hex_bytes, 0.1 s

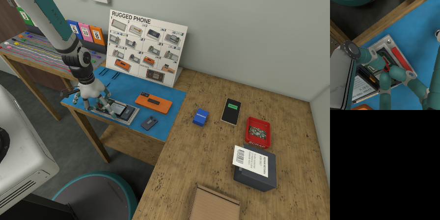R -279 576 473, 2 100 -1, 35 0 94, 12, tips 0 -13 133, 104 -34 136, 9 11 133, -8 12 132, -104 -34 137. Base. Camera 604, 3 79 62, 100 -4 0

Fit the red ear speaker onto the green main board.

7FA800824808803817F2A800800800800800800800800800800800800800800800800800800
